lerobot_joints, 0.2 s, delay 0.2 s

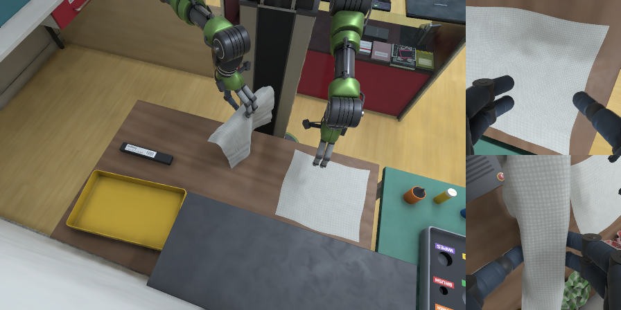R joints -50 -27 124 -4 -108 -18, 231 -24 197, 18 43 -88, 35 81 47, 35, tips 0 -26 145, 12 27 147, -12 26 147. L joints 7 -27 108 -4 -106 -8, 269 247 102, 27 0 -96, -96 1 -27, 60, tips 0 39 146, 12 -38 146, -12 -38 147. Torso joints 833. Base. Camera 763 120 902, -45 -16 -88, -29 96 -2
{"right_j1.pos": -49.7, "right_j2.pos": -26.9, "right_j3.pos": 123.8, "right_j4.pos": -3.7, "right_j5.pos": -108.4, "right_j6.pos": -17.9, "right_grip.pos": 28, "right_thumb_x.pos": 0.0, "right_thumb_y.pos": -26.1, "right_thumb_z.pos": 145.1, "right_index_x.pos": 11.5, "right_index_y.pos": 27.2, "right_index_z.pos": 147.1, "right_middle_x.pos": -11.5, "right_middle_y.pos": 25.7, "right_middle_z.pos": 146.7, "left_j1.pos": 7.5, "left_j2.pos": -26.8, "left_j3.pos": 108.3, "left_j4.pos": -3.5, "left_j5.pos": -105.5, "left_j6.pos": -8.2, "left_grip.pos": 47, "left_thumb_x.pos": 0.0, "left_thumb_y.pos": 39.3, "left_thumb_z.pos": 145.5, "left_index_x.pos": 11.5, "left_index_y.pos": -37.7, "left_index_z.pos": 146.5, "left_middle_x.pos": -11.5, "left_middle_y.pos": -37.6, "left_middle_z.pos": 146.7, "t1.pos": 833.4, "forward.pos": 0.0, "left.pos": 0.0, "turn_left.pos": 0.0}

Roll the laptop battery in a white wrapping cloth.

{"right_j1.pos": -57.0, "right_j2.pos": -28.6, "right_j3.pos": 124.8, "right_j4.pos": 2.2, "right_j5.pos": -108.6, "right_j6.pos": 8.9, "right_grip.pos": 16, "right_thumb_x.pos": 0.0, "right_thumb_y.pos": -8.0, "right_thumb_z.pos": 139.2, "right_index_x.pos": 11.5, "right_index_y.pos": 10.7, "right_index_z.pos": 142.4, "right_middle_x.pos": -11.5, "right_middle_y.pos": 11.0, "right_middle_z.pos": 142.1, "left_j1.pos": 7.5, "left_j2.pos": -26.8, "left_j3.pos": 108.3, "left_j4.pos": -3.5, "left_j5.pos": -105.5, "left_j6.pos": -8.2, "left_grip.pos": 48, "left_thumb_x.pos": 0.0, "left_thumb_y.pos": 39.4, "left_thumb_z.pos": 145.5, "left_index_x.pos": 11.5, "left_index_y.pos": -37.2, "left_index_z.pos": 146.2, "left_middle_x.pos": -11.5, "left_middle_y.pos": -37.9, "left_middle_z.pos": 146.6, "t1.pos": 833.5, "forward.pos": 0.0, "left.pos": 0.0, "turn_left.pos": 0.0}
